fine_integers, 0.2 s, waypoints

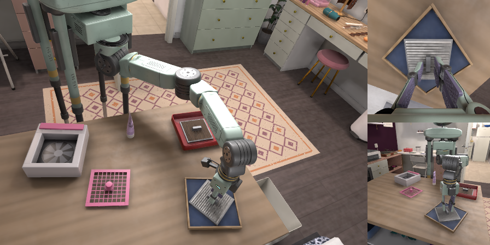R 895 -56 56, 0 0 -100, -15 99 0, 25. Base. Camera 997 -475 790, -40 56 -73, 69 71 16
89451,-5627,5561,-2296,31295,40,2533,0,0,0

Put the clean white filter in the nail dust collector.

89451,-5627,4361,-2162,31386,2,2536,-49,16,8
